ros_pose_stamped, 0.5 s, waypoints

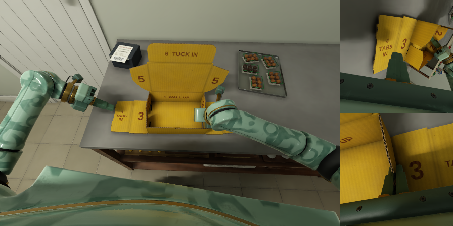R 452 -90 18, 48 9 -87, 14 -99 -2, 2. L 404 278 69, 11 -74 -67, 8 -66 75, 0. Base. Head 8 61. Camera 154 10 535, 48 7 -87, 14 -99 0
right_pose: {position: {x: 0.4521, y: -0.0901, z: 0.0183}, orientation: {x: -0.965, y: -0.063, z: -0.252, w: 0.029}}
right_gripper: {position: 0.0025}
left_pose: {position: {x: 0.4041, y: 0.2780, z: 0.0691}, orientation: {x: 0.911, y: 0.058, z: 0.033, w: 0.407}}
left_gripper: {position: 0.0000}
base: {forward: 0.0000, left: 0.0000, turn_left: 0.000}
head: {pan: 0.141, tilt: 1.061}

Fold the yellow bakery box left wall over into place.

right_pose: {position: {x: 0.4525, y: -0.0909, z: 0.0129}, orientation: {x: -0.965, y: -0.055, z: -0.249, w: 0.062}}
right_gripper: {position: 0.0000}
left_pose: {position: {x: 0.4189, y: 0.2619, z: 0.0263}, orientation: {x: 0.904, y: 0.055, z: 0.033, w: 0.422}}
left_gripper: {position: 0.0150}
base: {forward: 0.0000, left: 0.0002, turn_left: 0.001}
